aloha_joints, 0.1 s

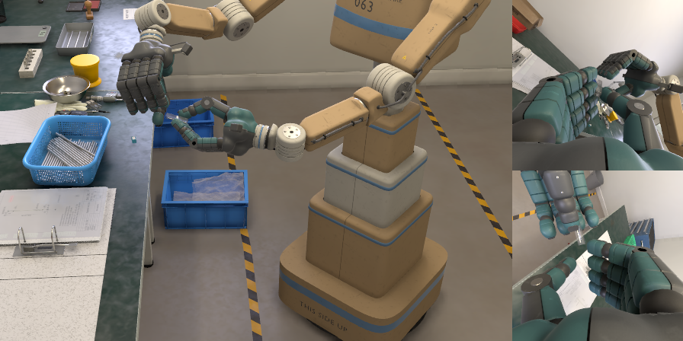R joints 45 29 67 62 -68 -18, 789 -238 1071, 62 54 -57, 63 8 77, 24, tips 0 -56 180, 43 -7 168, 14 -7 168, -14 -7 168, -43 -7 168. L joints 48 -5 40 104 -48 41, 738 -154 1039, 45 -89 8, -56 -22 80, 2, tips 0 16 180, 43 -11 183, 14 -11 183, -14 -11 183, -43 -11 183. Torso joints 569. Camera 1769 927 1905, -64 -53 -56, -65 76 2
[0.832, -0.086, 0.693, 1.807, -0.838, 0.707, 0.01, 0.000, 0.016, 0.180, 0.043, -0.011, 0.183, 0.014, -0.011, 0.183, -0.014, -0.011, 0.183, -0.043, -0.011, 0.183, 0.788, 0.512, 1.178, 1.078, -1.184, -0.308, 0.15, 0.000, -0.056, 0.180, 0.043, -0.007, 0.168, 0.014, -0.007, 0.168, -0.014, -0.007, 0.168, -0.043, -0.007, 0.168, 0.569]

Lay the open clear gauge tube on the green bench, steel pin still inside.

[0.832, -0.085, 0.693, 1.806, -0.838, 0.708, 0.00, 0.000, 0.006, 0.176, 0.043, -0.006, 0.181, 0.014, -0.003, 0.179, -0.014, -0.006, 0.181, -0.043, -0.006, 0.181, 0.765, 0.487, 1.239, 1.040, -1.192, -0.266, 0.15, 0.000, -0.057, 0.181, 0.043, -0.007, 0.169, 0.014, -0.006, 0.168, -0.014, -0.007, 0.169, -0.043, -0.006, 0.168, 0.569]
